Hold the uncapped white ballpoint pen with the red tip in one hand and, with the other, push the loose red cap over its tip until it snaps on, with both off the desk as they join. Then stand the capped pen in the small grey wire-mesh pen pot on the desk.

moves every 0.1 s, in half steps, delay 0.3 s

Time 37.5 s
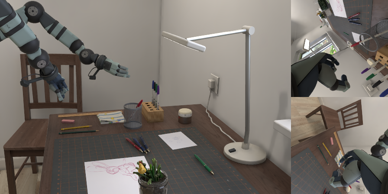C518 R424595529543590497487510599018t514518591i514561591m505536562r491534555e390496462 L483583579587535534463502593021t513484591i514437591m505463562r491466556e381518590

hold
hold
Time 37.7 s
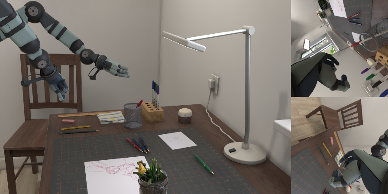C518 R424595529543590497487510599018t514518591i514561591m505536562r491534555e390496462 L483583579587536534463501593021t513484591i514437591m505463562r491466556e381518590

hold
hold
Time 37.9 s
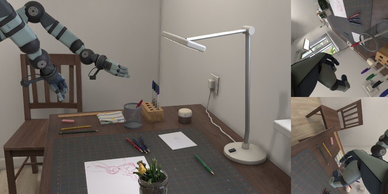C518 R424595529543590497487510599018t514518591i514561591m505536562r491534555e390496462 L483583579587536534463501593021t513484591i514437591m505463562r491466556e381518590

hold
hold
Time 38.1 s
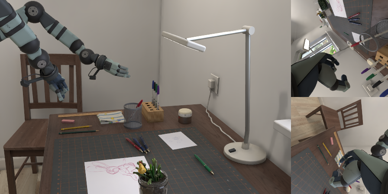C518 R424595529543590497487510599018t514518591i514561591m505536562r491534555e390496462 L483583579587536534463501593021t513484591i514437591m505463562r491466556e381518590

hold
hold
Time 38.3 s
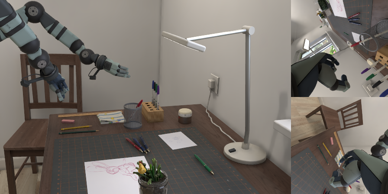C518 R424595529543590497487510599018t514518591i514561591m505536562r491534555e390496462 L483583579587536534463501593021t513484591i514437591m505463562r491466556e381518590

hold
hold
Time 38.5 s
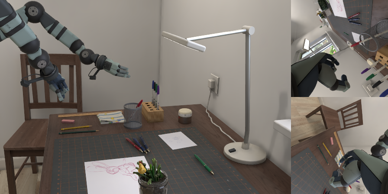C518 R424595529543590497487510599018t514518591i514561591m505536562r491534555e390496462 L483583579587536534463501593021t513484591i514437591m505463562r491466556e381518590

hold
hold
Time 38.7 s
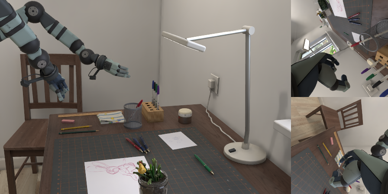C518 R424595529543590497487510599018t514518591i514561591m505536562r491534555e390496462 L483583579587536534463501593021t513484591i514437591m505463562r491466556e381518590

done
